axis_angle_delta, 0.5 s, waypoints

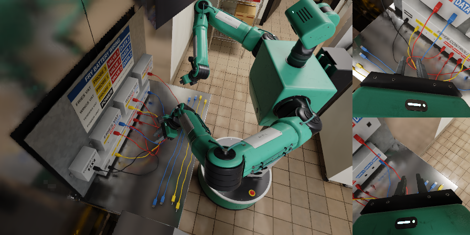R 482 -242 193, 36 -50 -79, -81 -58 0, 28. L 618 173 194, 59 14 -79, 24 -97 1, 28. Base. Camera 558 693 1043, -3 -61 -79, -100 -2 5

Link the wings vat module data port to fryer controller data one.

right position: -4.1 0.2 -5.6; rotation: 0.00 0.00 -1.00 25.0
left position: -2.9 14.7 -0.6; rotation: 0.02 0.00 1.00 25.4
base: 0.0 0.0 0.0
